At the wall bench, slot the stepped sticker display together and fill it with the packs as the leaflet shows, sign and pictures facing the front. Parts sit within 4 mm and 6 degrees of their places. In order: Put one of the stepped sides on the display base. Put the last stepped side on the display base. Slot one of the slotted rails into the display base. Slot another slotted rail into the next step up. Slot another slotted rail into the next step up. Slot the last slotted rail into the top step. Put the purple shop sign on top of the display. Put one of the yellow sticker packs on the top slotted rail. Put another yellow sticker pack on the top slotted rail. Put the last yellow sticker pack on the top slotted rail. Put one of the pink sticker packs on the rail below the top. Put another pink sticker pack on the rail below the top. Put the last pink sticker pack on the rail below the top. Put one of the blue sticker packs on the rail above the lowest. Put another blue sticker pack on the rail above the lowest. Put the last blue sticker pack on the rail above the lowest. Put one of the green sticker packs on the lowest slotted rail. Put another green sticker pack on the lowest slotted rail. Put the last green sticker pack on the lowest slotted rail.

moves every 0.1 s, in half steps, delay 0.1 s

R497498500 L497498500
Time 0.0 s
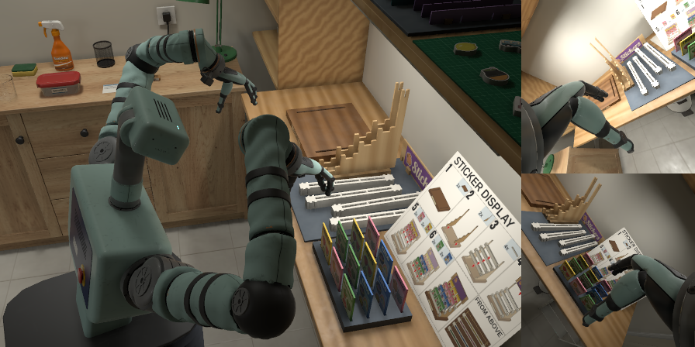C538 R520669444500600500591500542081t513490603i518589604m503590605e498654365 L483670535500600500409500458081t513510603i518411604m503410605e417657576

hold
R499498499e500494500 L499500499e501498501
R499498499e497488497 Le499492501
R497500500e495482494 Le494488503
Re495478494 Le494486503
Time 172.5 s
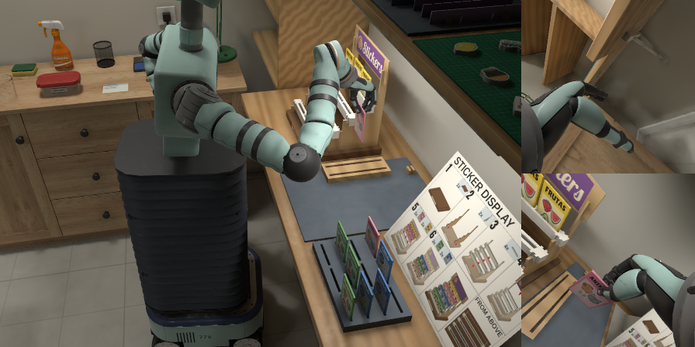C538 R568683556507600502598493521000t513533605i517546605m504546605e526675490 L455781681546582535435557450081t513510603i518411604m503410605e399701694

R492494610e544480587
R492492610e538480592
R491494609e531482593
R491494609503498500500e524484595
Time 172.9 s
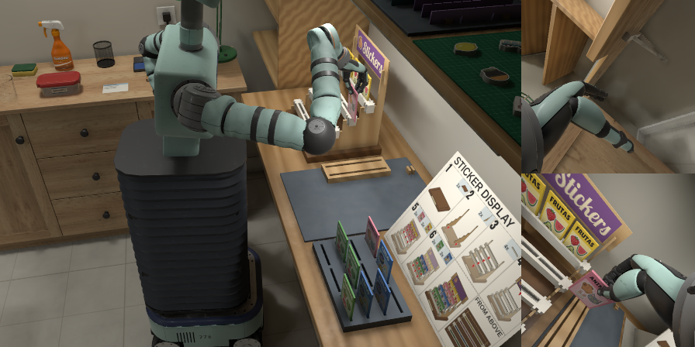C538 R566682578507600502597493521000t513533605i517546605m504546605e533672505 L455781681546582535435557450081t513510603i518411604m503410605e399701694

R492494610e517486598
R494494609e510488600
R492496604e503490598
R493502590503498497500
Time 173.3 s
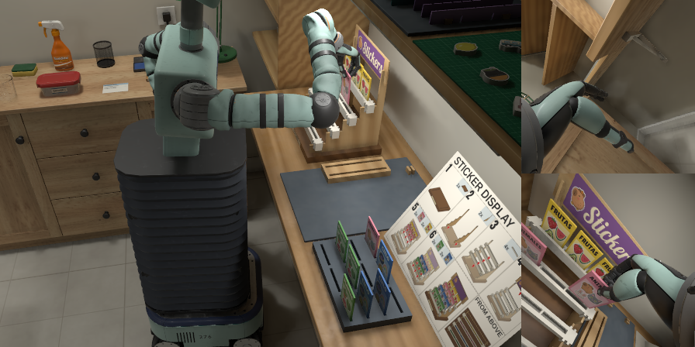C538 R565682605506600502597493522000t513533605i517546605m504546605e537667532 L455781681545582535435557450081t513510603i518411604m503410605e399701694

R493508569
R496516537
R497520511
R499512499
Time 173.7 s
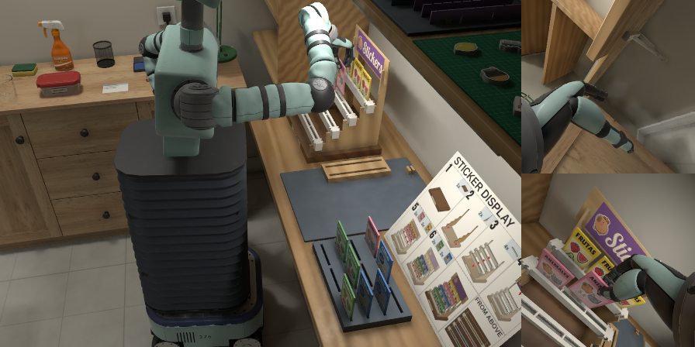C538 R564684618507600503597493522000t513533605i517546605m504546605e536667541 L455781681546582535435557450081t513510603i518411604m503410605e399701694

hold
hold
R497498500
hold
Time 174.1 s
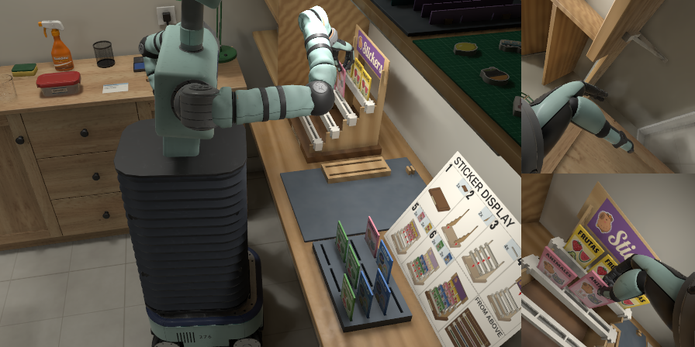C538 R564686618507600503597492523000t513533605i517546605m504546605e536669541 L455781681546582535435557450081t513510603i518411604m503410605e399701694

hold
hold
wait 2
R497498494
R499498493
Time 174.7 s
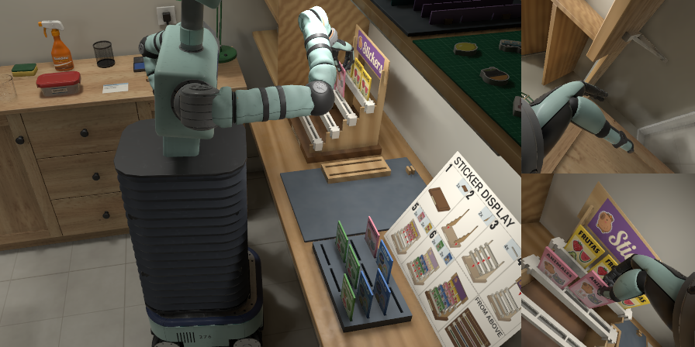C538 R564686618507600504597492523000t513533605i517546605m504546605e536669541 L455781681546582535435557450081t513510603i518411604m503410605e399701694

hold
hold
hold
R497500500499500501500
R497504500497500506500
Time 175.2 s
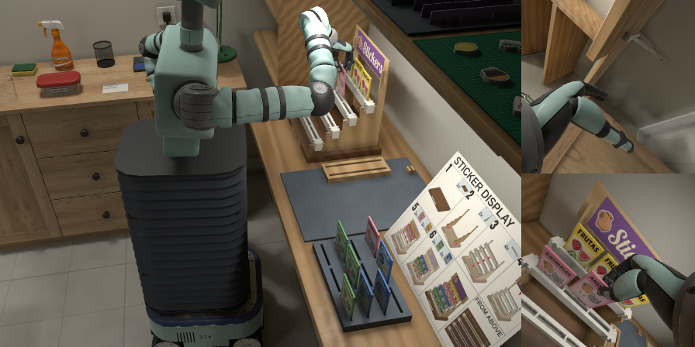C538 R564687618507600503597493523000t513533605i517546605m504546605e536669540 L455781681546582535435557450081t513510603i518411604m503410605e399701694

R497506500497498506500
R497506500497498506500
R497512497
R497520497
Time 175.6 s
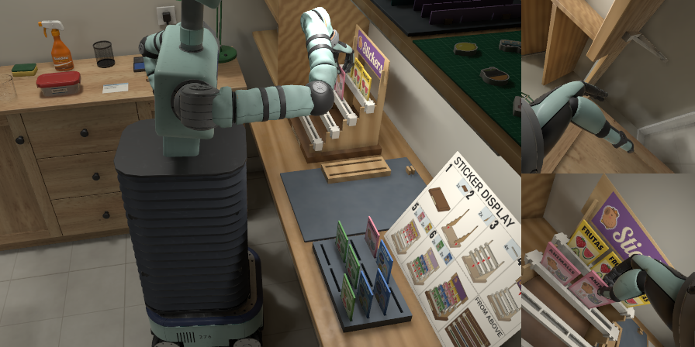C538 R564689618503600501597497524000t513533605i517546605m504546605e535670541 L455781681546582535435557450081t513510603i518411604m503410605e399701694

R497524497
R497520497
R497512497
hold
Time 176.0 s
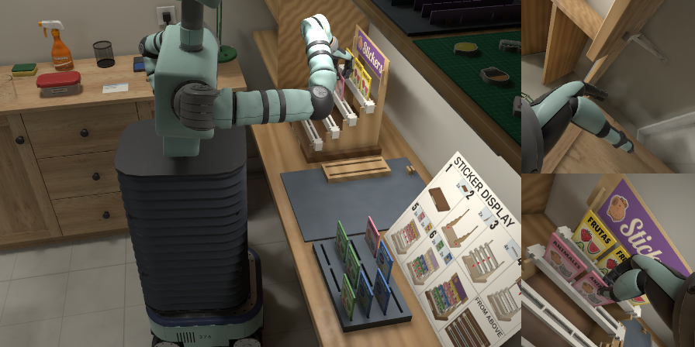C538 R564694618503600501597497523000t513533605i517546605m504546605e535673540 L455781681546582535435557450081t513510603i518411604m503410605e399701694

hold
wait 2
R500496497t499501500i500499500m499500500
R501496499t500499500i500499500m500499500
Ri500501500m500501500
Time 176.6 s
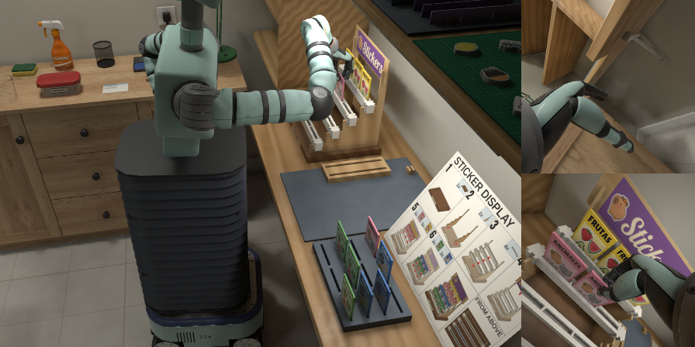C538 R564694618503600501597497524001t512532605i517547606m503546606e535673540 L455781681546582535435557450081t513510603i518411604m503410605e399701694

R499498499t500499500i500502500m501502500
Rt500498500i500503500m500503500
R497496497t500497500i500503500m500503500
R497484497t500497500m500503500
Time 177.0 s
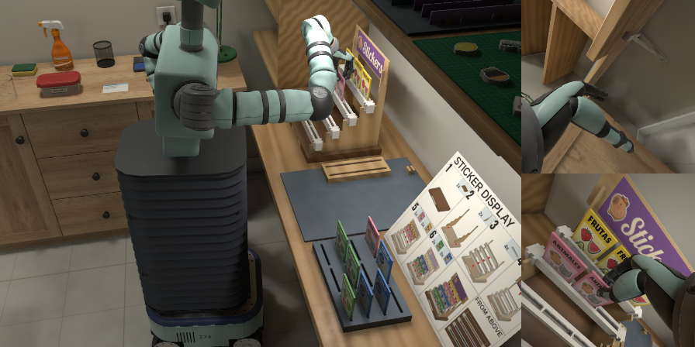C538 R564694618503600501597497524005t512531605i517549606m504548606e535673541 L455781681546582535435557450081t513510603i518411604m503410605e399701694

R499470496
R498460491
R497456481
R497470452e505494461
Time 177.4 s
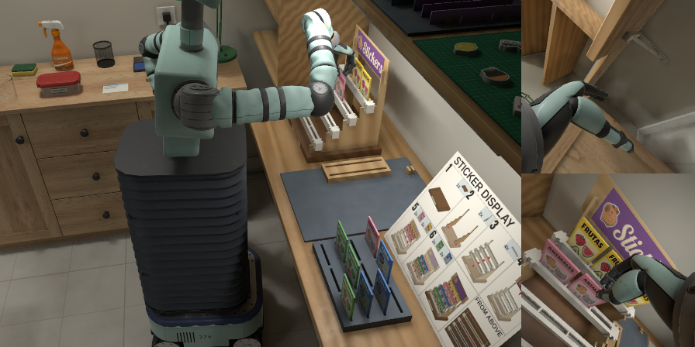C538 R564687617503600501597497523010t512528605i517550606m504551606e536668539 L455781681546582535435557450081t513510603i518411604m503410605e399701694

R498488421e505510431
R499504401e503518411
R501514391e496526404
R505518390
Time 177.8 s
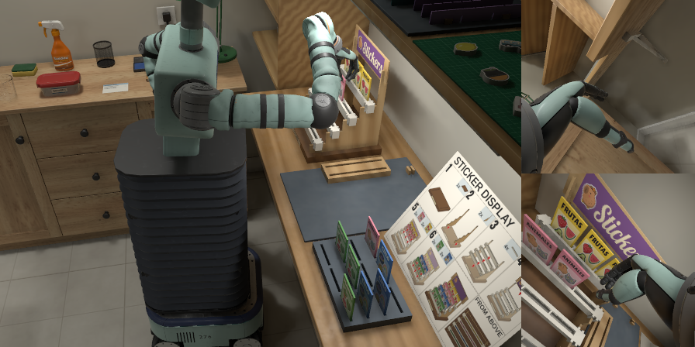C538 R565687597503600502597496524010t512528605i517550606m504551606e536672521 L455781681546582535435557450081t513510603i518411604m503410605e399701694

R509520391499498501500
R513524393500498500500
R515524394499496499500e463548412
R517526395499496499500e457550420
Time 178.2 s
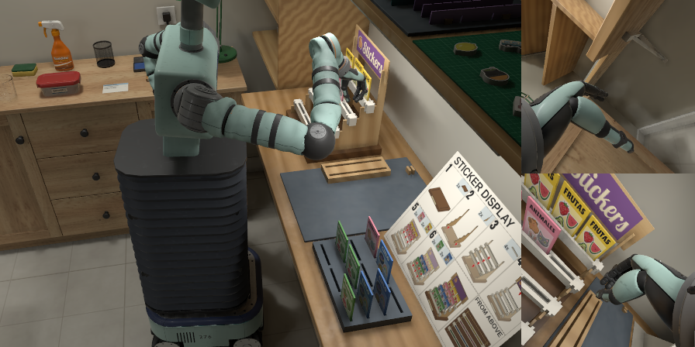C538 R567692576504600502597496525010t512528605i517550606m504551606e532678505 L455781681546582535435557450081t513510603i518411604m503410605e399701694

R520530395499496499500e451546423
R522530396e447542427
R523530398499498499500e445538437
R524532399500496497500
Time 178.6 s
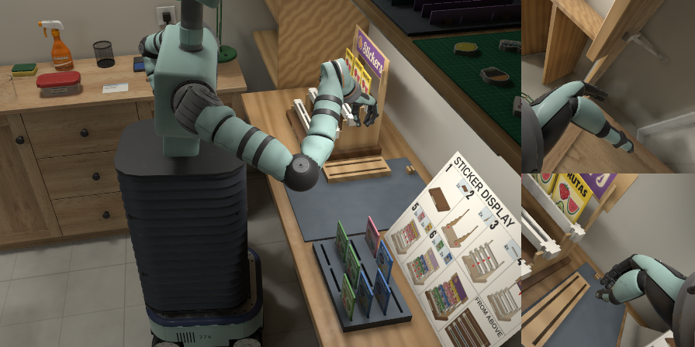C538 R573700551505600502596495528010t512528605i517550606m504551606e518690484 L455781681546582535435557450081t513510603i518411604m503410605e399701694

R526532401500496497500
R529532401
R530532402499498499500e455526468
R531534404
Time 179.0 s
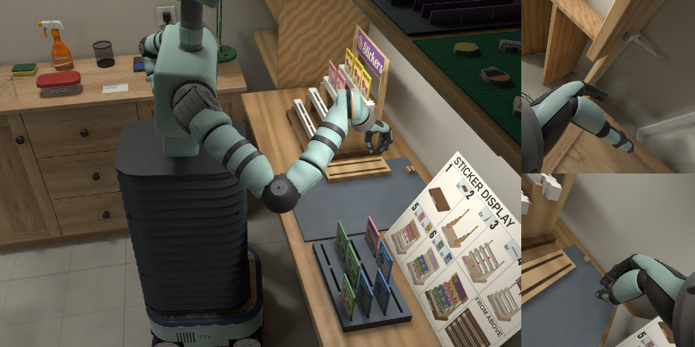C538 R579707531506600502595494530010t512528605i517550606m504551606e509695476 L455781680546582535435557450081t513510603i518411604m503410605e399701694

R533534405499498499500
R531534409
R526532419
R518524443
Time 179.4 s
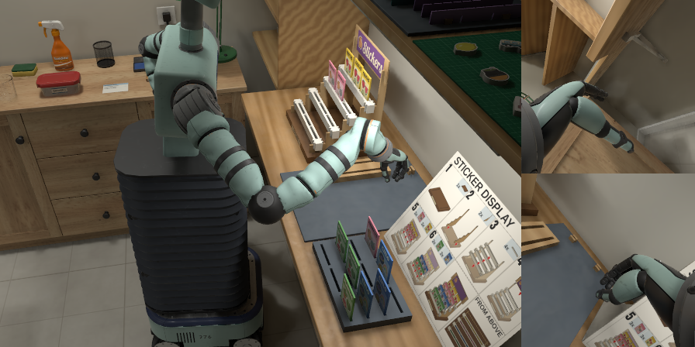C538 R587716509506600503595493532010t512528605i517550606m504551606e501700471 L455781680546582535435557450081t513510603i518411604m503410605e399701694

R511516468
R505506487
R500498497
hold
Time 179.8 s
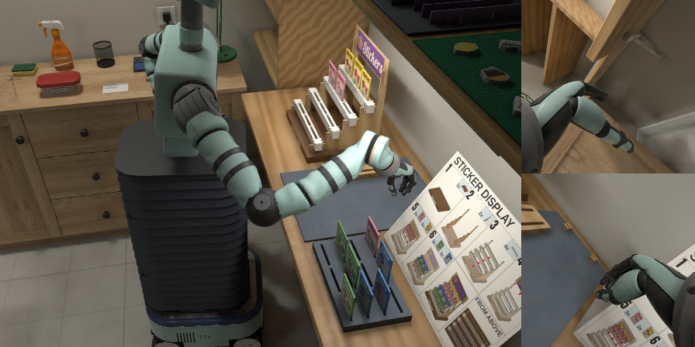C538 R589718504506600502595493532010t512528605i517550606m504551606e500700471 L455781680546582535435557450081t513510603i518411604m503410605e399701694

hold
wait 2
R498496504
hold
hold
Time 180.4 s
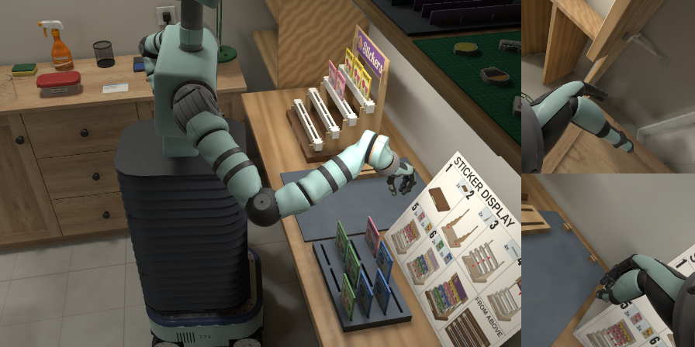C538 R589718505506600502595493532010t512528605i517550606m504551606e500700471 L455781680546582535435557450081t513510603i518411604m503410605e399701694

hold
B498498494
B494493481
R496496498501500499500 B488487465
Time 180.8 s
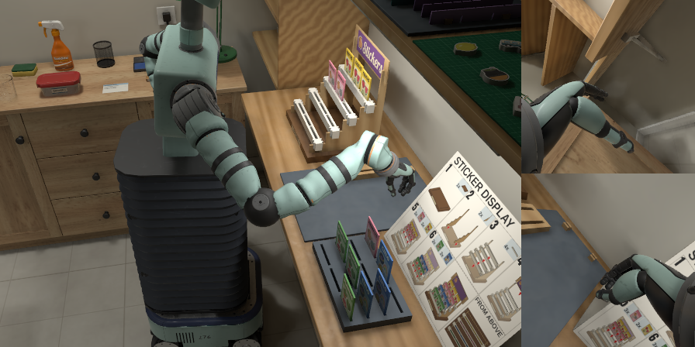C538 R587718502506600502595494530010t512528605i517550606m504551606e499700470 L456781680546582534434557451081t513510603i518411604m503410605e399701694

B485484456
B486485459
B490489472
hold
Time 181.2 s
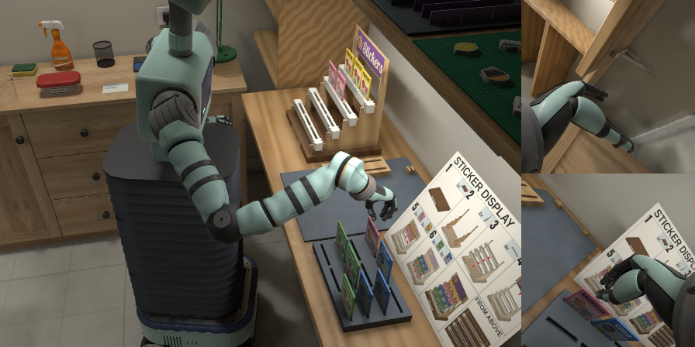C538 R569718478507600502598492519010t512528605i517550606m504551606e479700458 L460780670550582529429558459081t513510603i518411604m503410605e406701692

hold
hold
hold
hold
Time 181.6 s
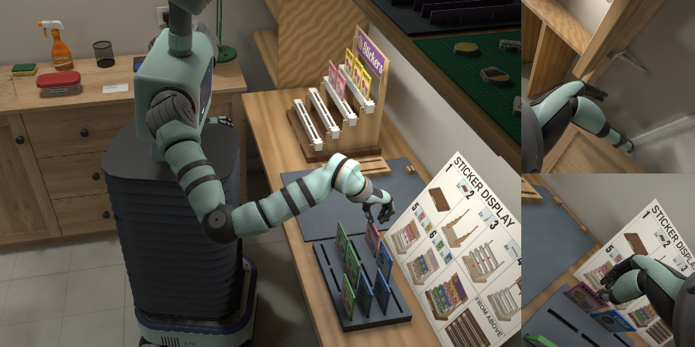C538 R569718478507600501598493518010t512528605i517550606m504551606e476700456 L462781671550582528428557460081t513510603i518411604m503410605e408701692

hold
hold
hold
hold
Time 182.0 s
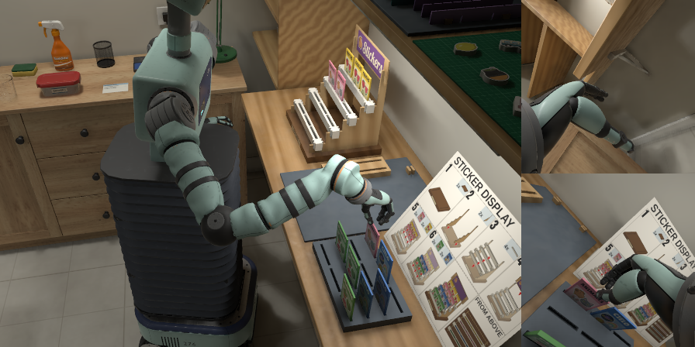C538 R568718477507600502598493518010t512528605i517550606m504551606e476700456 L461781670550582528429557460081t513510603i518411604m503410605e408701692

hold
hold
hold
hold
hold
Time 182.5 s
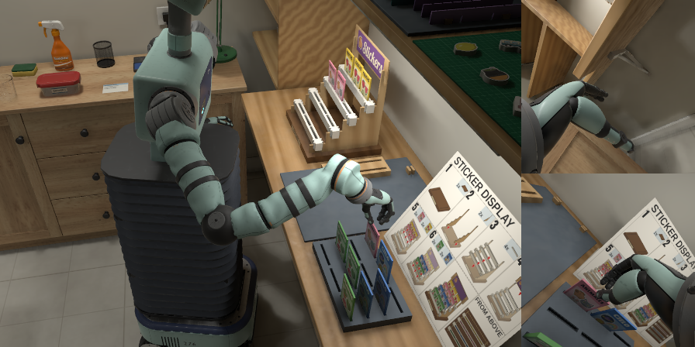C538 R569718477507600501598493518010t512528605i517550606m504551606e476700456 L461781670550582528429557460081t513510603i518411604m503410605e408701692

R497508500t500498500i500502500m500502500
R494522497i500503500
R497528497
R499528499
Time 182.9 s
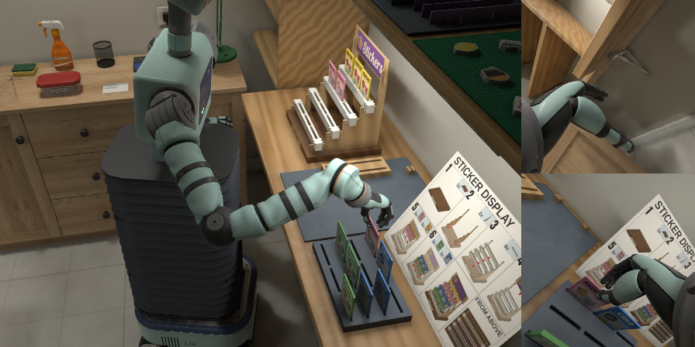C538 R568722477507600502598493518013t512527605i517553606m504552606e475702456 L461781670550582528429557460081t513510603i518411604m503410605e408701692

R499516501
hold
hold
hold
Rt501505500i501498500m499497500
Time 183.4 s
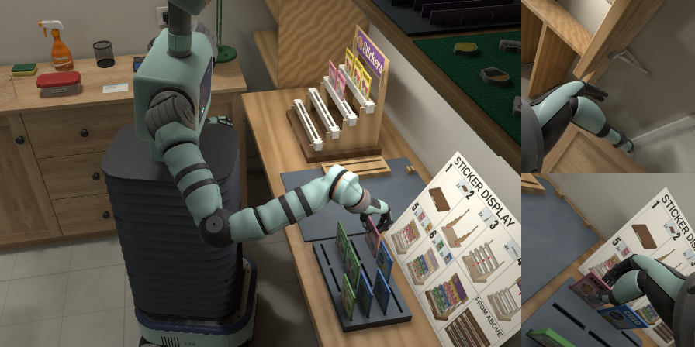C538 R568725477507600501598493518014t512526605i517553606m504553606e474704457 L461781670550582528429557460081t513510603i518411604m503410605e408701692

hold
Rt501505499i501498500
Rt501505499i500498500m500498500
Ri500498500m500497500
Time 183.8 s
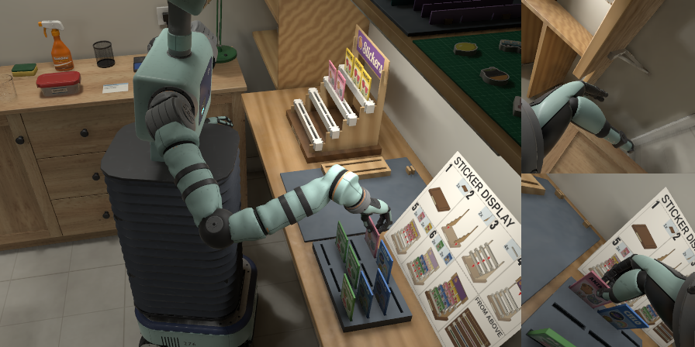C538 R568725477507600501598493518006t513532604i518551606m503550606e474704457 L461781670550582528429557460081t513510603i518411604m503410605e408701692

Ri500498500
Ri500498500m500497500
Rt500502500i500498500m501496499
Rt500504499i499498500
Rt500506499i499497500m501495498
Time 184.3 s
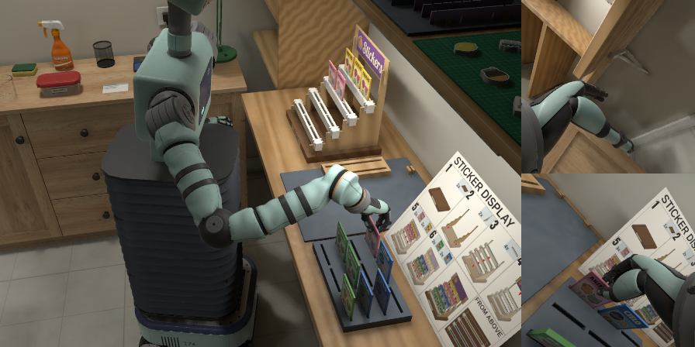C538 R568725477507600501598493518002t513533605i518548606m503547606e474704457 L461781670550582528429557460081t513510603i518411604m503410605e408701692

Rt499505498
Ri500497499
R497494500t498503499
R497482500
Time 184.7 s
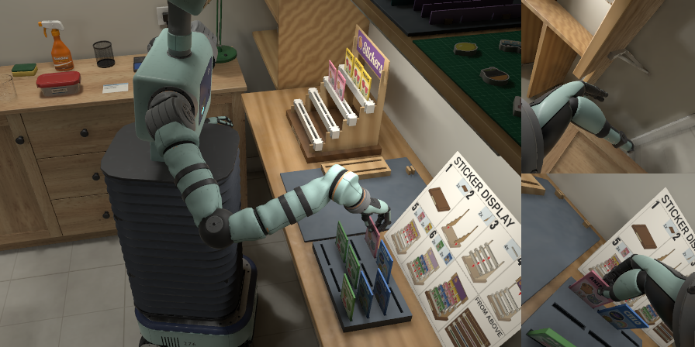C538 R568725477507600501598493518001t513533604i518547606m504546606e474704457 L461781670550582528429557460081t513510603i518411604m503410605e408701692

R499466501
R499446501
R500428500
R499422501
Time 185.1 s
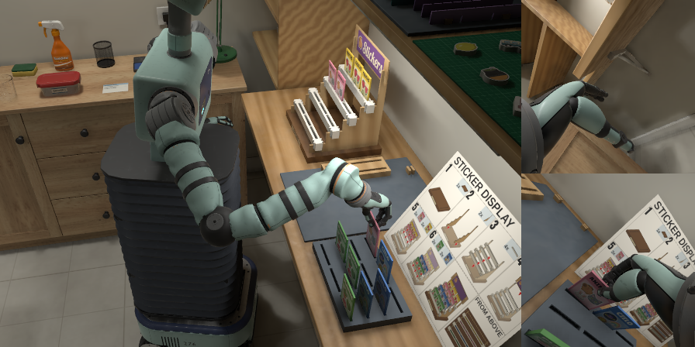C538 R568718477507600501598493518001t512533605i518547606m504545606e475700456 L461781670550582528429557460081t513510603i518411604m503410605e408701692

R498422504
R499430523
R498440548e528474507
R498452575e535482514
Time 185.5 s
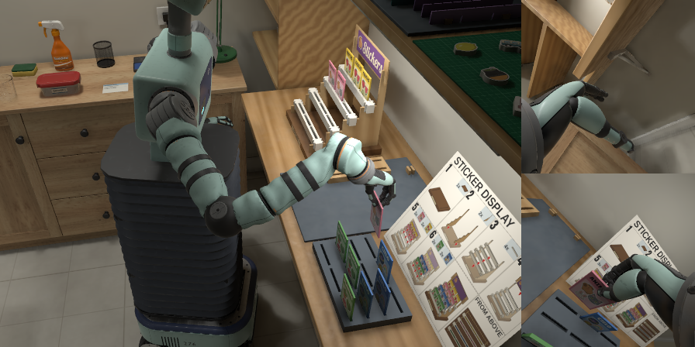C538 R568701480507600501598493518001t512533605i518547606m504545606e481690455 L461781670550582528429557460081t513510603i518411604m503410605e408701692

R500466598e541484522
R498472607e547486528
R497474609
R498476610501498501500
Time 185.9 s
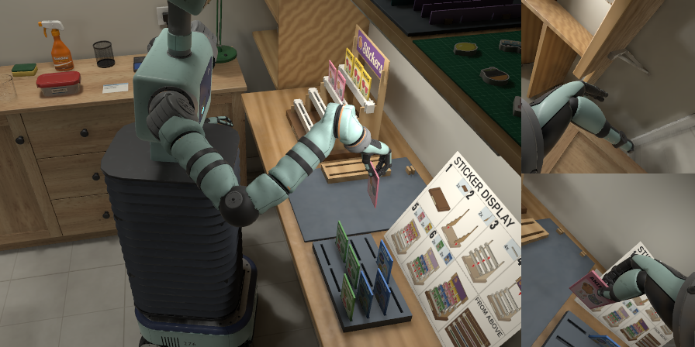C538 R568694501507600501598493518001t512533605i518547606m504545606e491687460 L461781670550582528429557460081t513510603i518411604m503410605e408701692

R498476607
R498476607501498499500
R498476607501496499500e554484556
R498476607e554484562
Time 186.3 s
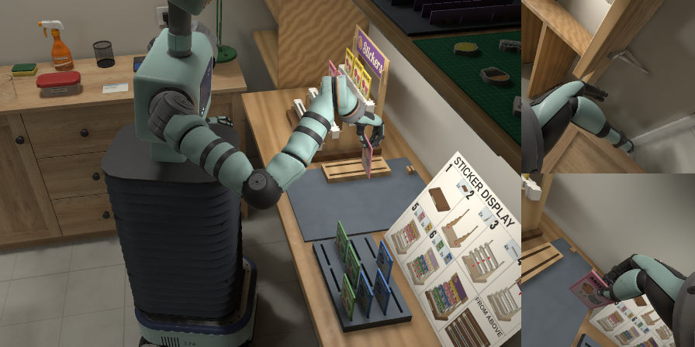C538 R568690522507600501598493518001t512533605i518547606m504545606e500683468 L462781670550582528429557460081t513510603i518411604m503410605e408701692

R497478609e552480566
R498480607503498500500
R498480607
R497480609501498499500
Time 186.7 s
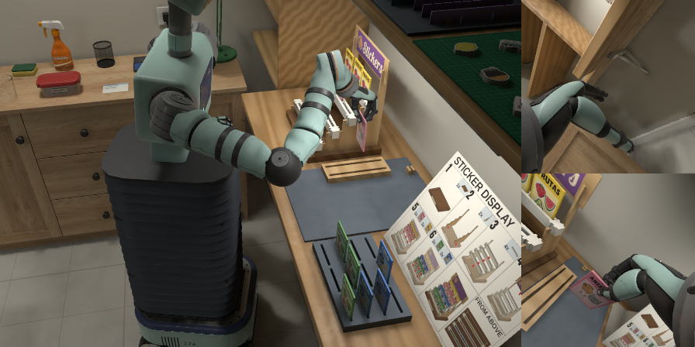C538 R568686550506600502598494520001t512533605i518547606m504545606e514676487 L462781670550582528429557460081t513510603i518411604m503410605e408701692

R495482607
R497484606501498499500e527482589
R498486607501496499500e521486592
R498490607e516484594
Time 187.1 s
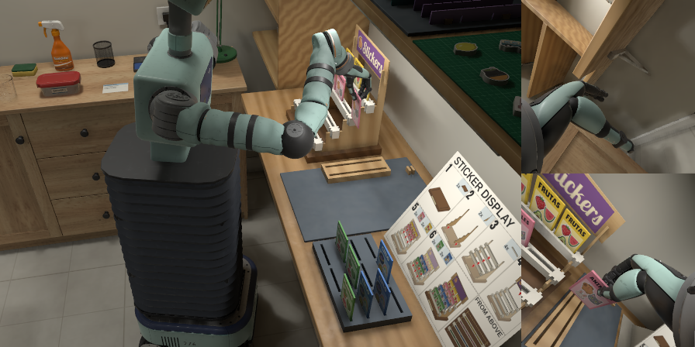C538 R568683574506600502597493521001t512533605i518547606m504545606e520671507 L462781670550582528429557460081t513510603i518411604m503410605e407701692

R498496605
R497504589
R495514569
R497522538
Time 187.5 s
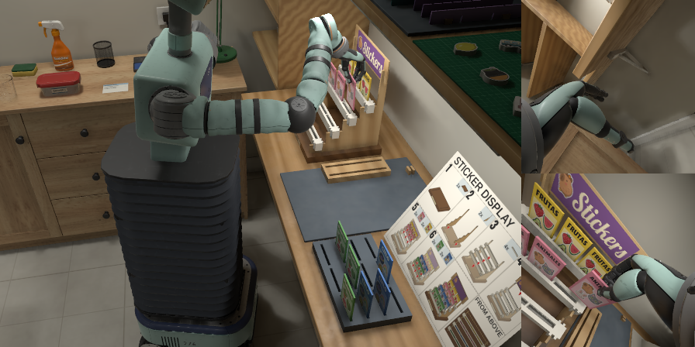C538 R568683596506600502597493522001t512533605i518547606m504545606e521668524 L462781671550582528429557460081t513510603i518411604m503410605e407701692

R498522510
R499512499
hold
hold
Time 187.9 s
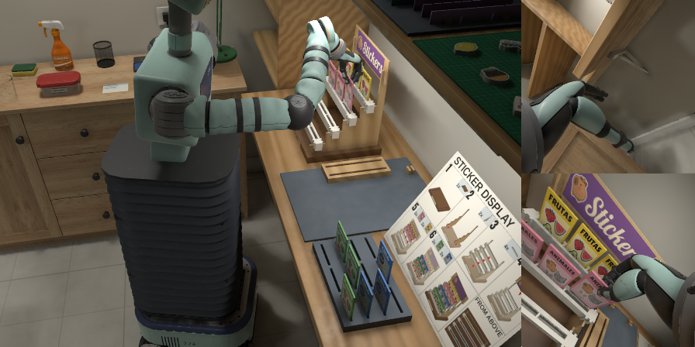C538 R568687599507600502597493522001t512533605i518547606m504545606e521670525 L462781670550582528429557460081t513510603i518411604m503410605e407701692

hold
hold
hold
R497498494
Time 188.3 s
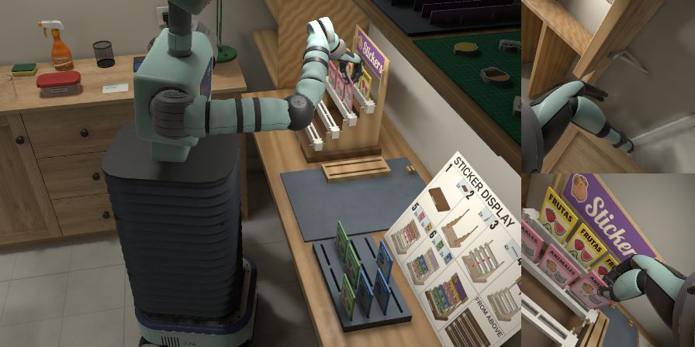C538 R568687599507600503597493522001t512533605i518547606m504545606e521670525 L461781670550582528429557460081t513510603i518411604m503410605e407701692

R497498494
hold
R497496497
hold
hold
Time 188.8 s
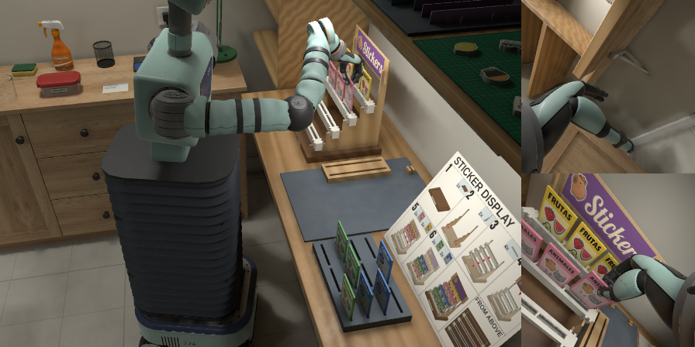C538 R568688599507600503597493522001t512533605i518547606m504545606e521670525 L462781670550582528429557460081t513510603i518411604m503410605e407701692

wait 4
R497498500500498503500
R497498500500496506500
R497498500500496506500
R497498500501496504500
R497500500
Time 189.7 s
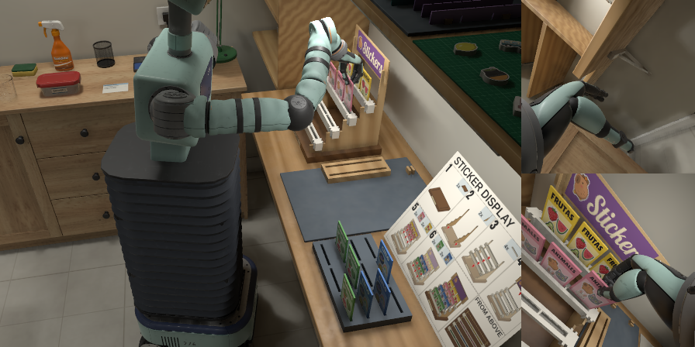C538 R568688599503600502597496525001t512533605i518547606m504545606e521670525 L462781670550582528429557460081t513510603i518411604m503410605e407701692

R497504497501498501500
R497512497
R497518497
R499522499
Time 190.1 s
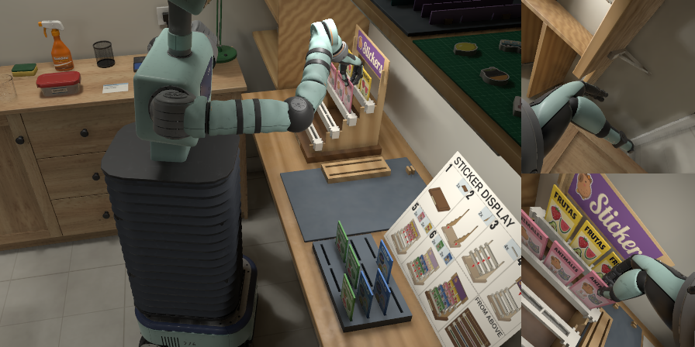C538 R568690599502600503596497526001t512533605i518547606m504545606e521673525 L461781670550582528429557460081t513510603i518411604m503410605e407701692

R499520499
R496510498
hold
R497498497
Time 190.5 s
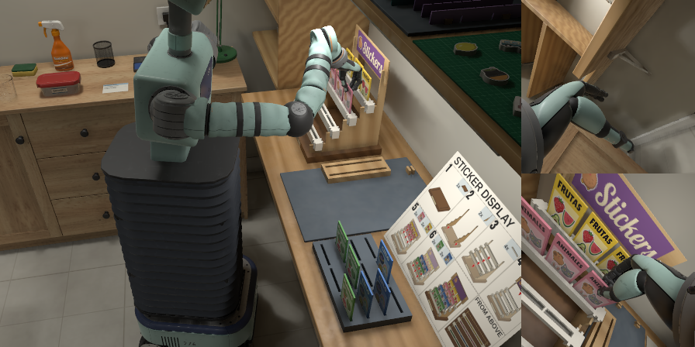C538 R567694599502600503596497526001t512533605i518547606m504545606e521675524 L462781670550582528429557460081t513510603i518411604m503410605e407701692

hold
hold
Rt499502499m499500500
R499496499t500501500i500499500m499500500
Rt500499500i500501500m500501500
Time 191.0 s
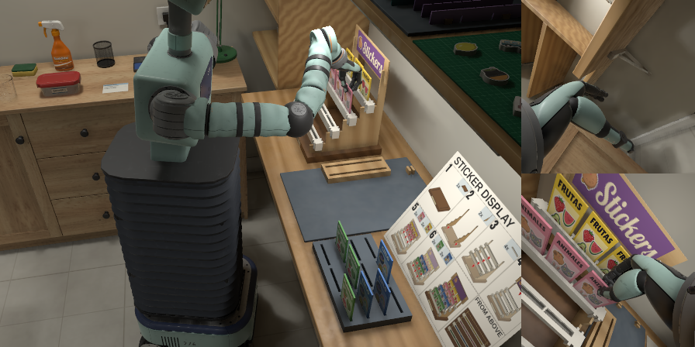C538 R567694599502600503596497526001t512532605i518547606m504545606e521675524 L462781670550582528429557460081t513510603i518411604m503410605e407701692

R499496499t500499500i500502500
Rt500498500i500502500m501502500
Rt500497500i500503500m501503500
Rt500496500i500503500m500504500
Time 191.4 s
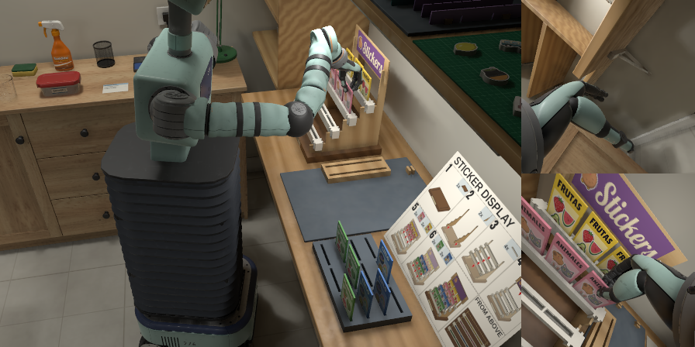C538 R568694599502600503596497526004t512531605i518548606m504547606e521675525 L461781670550582528429557460081t513510603i518411604m503410605e407701692

hold
Rt500499500
hold
hold
